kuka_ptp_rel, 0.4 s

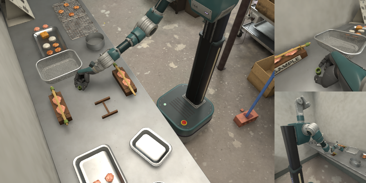R joints 29 11 -15 55 -22 -40 107, 726 -243 16, 60 27 -75, 39 -92 -1, 18, tips 15 24 125, 15 70 125, 7 43 74, -10 40 66, -22 39 59. Torso joints 801. Base. Camera 1009 662 1134, -37 -48 -80, -79 62 -1

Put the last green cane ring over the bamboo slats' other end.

GRIP(7.0)
SET_thumb({thumb_x 0.7, thumb_y 8.8, thumb_z 0.0})
SET_index({index_x 0.1, index_y -6.5, index_z 0.1})
